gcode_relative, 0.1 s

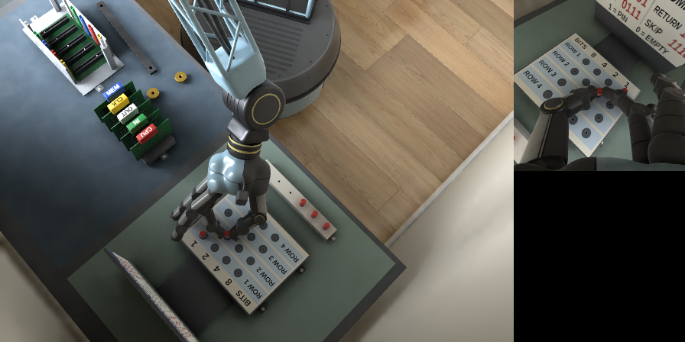R 885 152 861, 67 4 -74, 18 -98 11, 4, tips 0 -15 175, 30 95 176, 0 13 177, -30 104 173. Base. Camera 1048 215 1783, -30 -4 -95, -28 96 4

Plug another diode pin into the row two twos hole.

G91 G1 X0.1 Y0.5 Z-3.9 A0.0 B0.0 C0.0 S0.0
